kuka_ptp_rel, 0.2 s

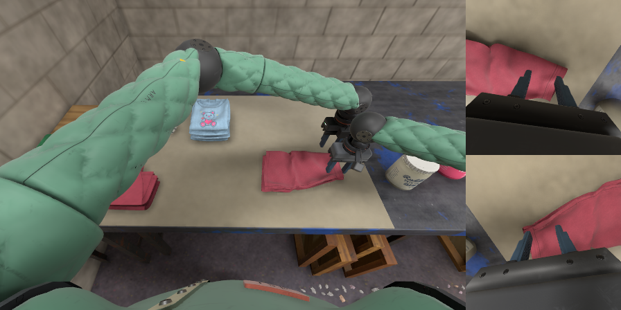R joints 55 74 -76 128 71 -79 56, 548 -378 911, 0 2 -100, 3 100 2, 47. L joints 86 -13 -108 72 92 -74 -94, 671 -388 911, 0 3 -100, 1 -100 -3, 47. Torso joints 770. Base. Head 0 52. Camera 138 -8 1522, 62 0 -79, 0 -100 -1

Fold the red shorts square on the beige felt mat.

R: PTP_REL {A1 -0.52, A2 1.64, A3 0.22, A4 -1.49, A5 1.50, A6 2.05, A7 -2.35}
L: PTP_REL {A1 -0.28, A2 -2.86, A3 -0.70, A4 -3.70, A5 0.87, A6 -0.70, A7 -1.22}
SET_torso({t1 1.2})
